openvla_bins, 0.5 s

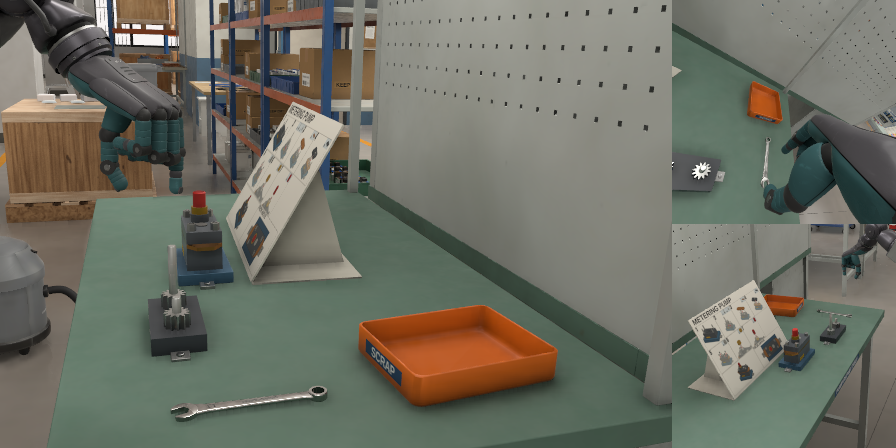R -207 -48 732, -3 97 26, 99 7 -13, 28, tips 15 15 122, 15 79 123, 6 36 87, -9 32 78, -18 32 71. Base. Camera 388, 3 -96 -26

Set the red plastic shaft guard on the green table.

141 115 228 126 154 135 46 128 130 127 128 123 127 128 128 128 128 128 128 128 128 128 128 128 128
